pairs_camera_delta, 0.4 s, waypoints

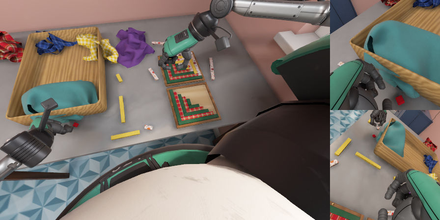R 30 -146 497, -4 44 90, -99 8 -8, 9, tips 18 30 107, 18 64 108, 6 43 74, -10 40 65, -22 39 59. L -366 57 507, 11 10 99, 94 32 -14, 9, tips 18 -30 107, 18 -64 108, 6 -43 74, -10 -40 66, -22 -39 59. Base. Head -27 61. Camera 548, 3 -43 -90

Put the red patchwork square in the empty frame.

R: position x=-4 y=-3 z=+1 rotation rx=+0.2 ry=-0.1 rz=+0.3 grip=+1 thumb thumb_x=+0 thumb_y=+0 thumb_z=+0 index index_x=+0 index_y=-1 index_z=+0 middle middle_x=-1 middle_y=+0 middle_z=+1 ring ring_x=+0 ring_y=+0 ring_z=+0 little little_x=+0 little_y=+0 little_z=+0 | L: position x=-1 y=+16 z=+30 rotation rx=+0.3 ry=-0.1 rz=-0.2 grip=+1 thumb thumb_x=+0 thumb_y=+1 thumb_z=+0 index index_x=+0 index_y=+0 index_z=+0 middle middle_x=+0 middle_y=+0 middle_z=+0 ring ring_x=+0 ring_y=+0 ring_z=+0 little little_x=+0 little_y=+0 little_z=+0 | base forward=+0 left=+0 turn_left=+0.0
